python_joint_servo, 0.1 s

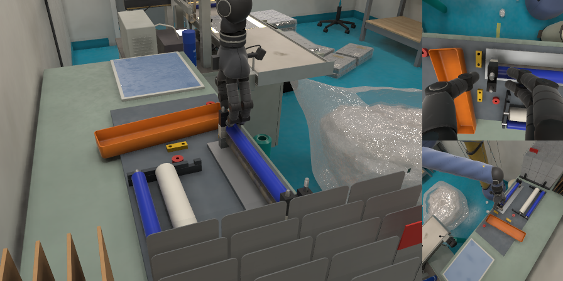R joints 89 80 -109 104 -72 -8 32, 575 -665 989, -1 -5 -100, 16 98 -5, 56, tips 0 -40 176, 15 39 178, -15 39 178. Torso joints 904. Base. Camera 1008 55 1442, -39 -74 -54, -88 47 -2
arm.servo_j([1.559, 1.402, -1.906, 1.813, -1.259, -0.138, 0.566])
arm.gripper.move(0.056)
arm.move_thumb(0.000, -0.040, 0.176)
arm.move_index(0.015, 0.039, 0.178)
arm.move_middle(-0.015, 0.039, 0.178)
torso.move(0.904)
base.move(0.000, 0.000, 0.000)

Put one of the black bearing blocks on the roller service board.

arm.gripper.move(0.052)
arm.move_thumb(0.000, -0.036, 0.176)
arm.move_index(0.015, 0.035, 0.178)
arm.move_middle(-0.015, 0.035, 0.178)
